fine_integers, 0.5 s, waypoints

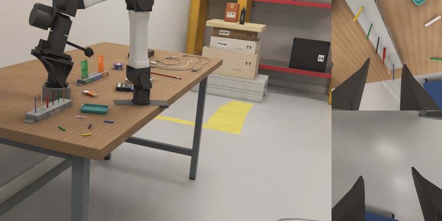R 401 -293 117, 2 2 -100, -7 100 2, 75. L 168 3 105, 13 -26 -96, 92 40 1, 51. Camera 1537 -30 459, -92 26 -30, 25 96 8
40087,-29301,11740,-1038,31205,282,7500,16771,335,10546,15789,24087,-2213,5100

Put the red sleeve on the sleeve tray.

40086,-29301,11740,-1038,31205,282,7500,17302,-1223,9189,15795,24094,-2214,2600
